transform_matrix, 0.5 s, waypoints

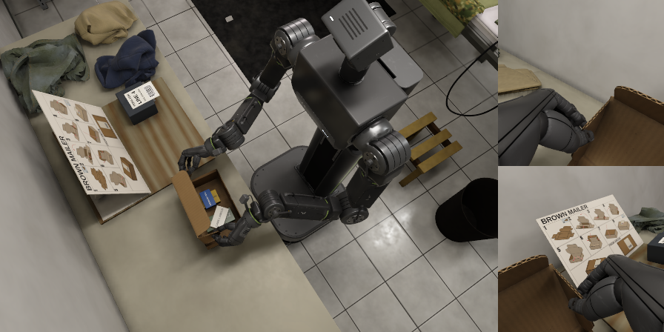R 526 -119 998, 70 45 -56, 55 -84 1, 0, tips 14 33 104, 14 46 105, 3 45 105, -11 44 101, -23 41 92. L 538 107 998, 63 -54 -56, -65 -76 -1, 0, tips 16 -34 104, 17 -48 106, 3 -45 104, -10 -45 101, -23 -42 92. Base. Camera 601 325 2189, -21 -28 -94, -85 53 3
right matrix: 0.461 0.546 0.700 0.526 0.310 -0.838 0.449 -0.119 0.831 0.010 -0.556 0.998; gripper: 0.000; thumb: 0.014 0.033 0.104; index: 0.014 0.046 0.105; middle: 0.003 0.045 0.105; ring: -0.011 0.044 0.101; little: -0.023 0.041 0.092
left matrix: 0.417 -0.654 0.631 0.538 -0.369 -0.757 -0.540 0.107 0.830 -0.008 -0.557 0.998; gripper: 0.000; thumb: 0.016 -0.034 0.104; index: 0.017 -0.048 0.106; middle: 0.003 -0.045 0.104; ring: -0.010 -0.045 0.101; little: -0.023 -0.042 0.092
base: 0.000 0.000 0.000

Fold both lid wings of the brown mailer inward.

right matrix: 0.403 0.499 0.767 0.498 0.284 -0.865 0.414 -0.100 0.870 0.051 -0.491 0.972; thumb: 0.015 0.051 0.096; index: 0.017 0.033 0.100; middle: 0.004 0.038 0.102; ring: -0.010 0.044 0.101
left matrix: 0.360 -0.610 0.706 0.509 -0.339 -0.791 -0.510 0.093 0.869 -0.056 -0.491 0.971; thumb: 0.013 -0.050 0.097; index: 0.016 -0.034 0.100; middle: 0.004 -0.041 0.102; ring: -0.010 -0.044 0.101; little: -0.023 -0.043 0.092
